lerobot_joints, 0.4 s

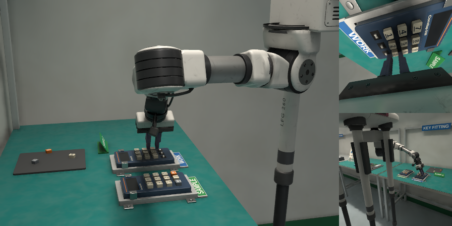R joints -17 96 107 130 -74 -49 -20, 481 -349 50, -5 -42 -91, 99 -13 1, 17. Torso joints 654. Base. Camera 844 863 508, -32 -91 -27, -94 33 0
{"j1.pos": -17.3, "j2.pos": 96.3, "j3.pos": 107.4, "j4.pos": 130.2, "j5.pos": -74.1, "j6.pos": -48.9, "j7.pos": -20.4, "grip.pos": 15, "t1.pos": 654.3, "forward.pos": 0.0, "left.pos": 0.0, "turn_left.pos": 0.0}

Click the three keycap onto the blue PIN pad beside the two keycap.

{"j1.pos": -17.2, "j2.pos": 96.5, "j3.pos": 107.0, "j4.pos": 130.3, "j5.pos": -74.5, "j6.pos": -49.1, "j7.pos": -20.4, "grip.pos": 15, "t1.pos": 654.3, "forward.pos": -0.1, "left.pos": -0.2, "turn_left.pos": 0.0}
